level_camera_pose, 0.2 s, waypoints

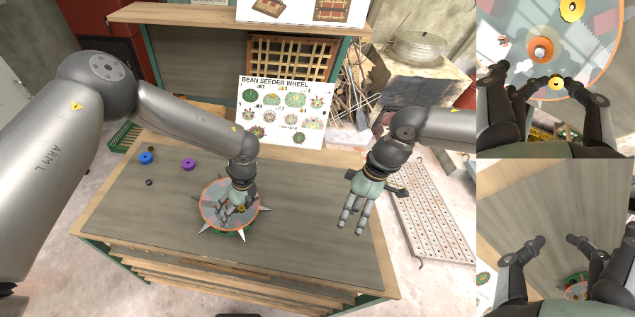R 356 591 343, 0 100 -1, -43 -1 -90, 34, tips 0 -27 145, 23 102 129, 0 25 147, -23 101 131. L 9 649 356, -1 100 1, 91 0 42, 20, tips 0 21 145, 23 -78 145, 0 -17 146, -23 -78 145. Base. Head 0 48. Camera 731, 0 75 67, 100 0 0
R589648336500600499457499410034t500500500i500500500m500500500r500500500 L502662339499600501591500542020t500500500i500500500m500500500r500500500 B500500500 E500500

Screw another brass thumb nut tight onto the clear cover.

Ri500501500m500500499r500502498 L502662339499600501581500559020t500498500m500499500
